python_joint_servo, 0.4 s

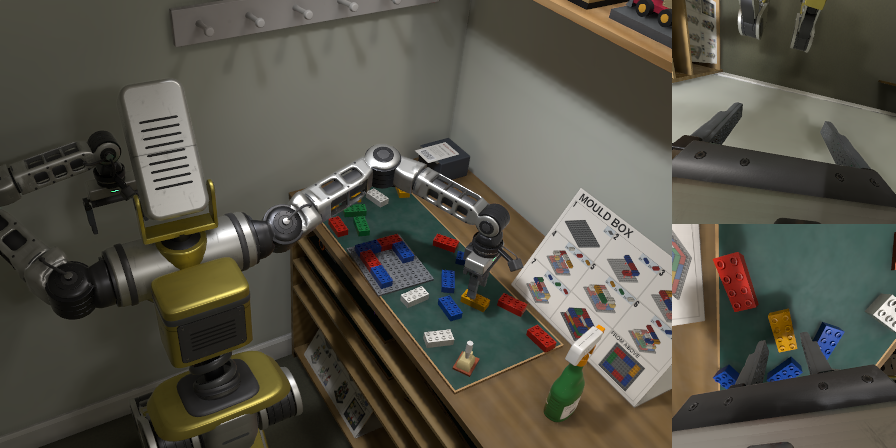R joints 126 72 66 80 77 82 0, -140 -656 62, 0 1 -100, -45 89 1, 46. L joints 107 31 -83 116 -69 97 -92, 333 73 175, 0 0 -100, 0 100 0, 110. Torso joints 241. Base. Camera -1031 236 1216, 68 -38 -63, -46 -89 3
right.servo_j([2.198, 1.259, 1.152, 1.388, 1.351, 1.432, 0.007])
right.gripper.move(0.046)
left.servo_j([1.876, 0.537, -1.450, 2.026, -1.209, 1.697, -1.613])
left.gripper.move(0.110)
torso.move(0.241)
base.move(0.000, 0.000, 0.000)

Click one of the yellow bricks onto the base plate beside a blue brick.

right.servo_j([2.200, 1.266, 1.153, 1.388, 1.361, 1.420, -0.003])
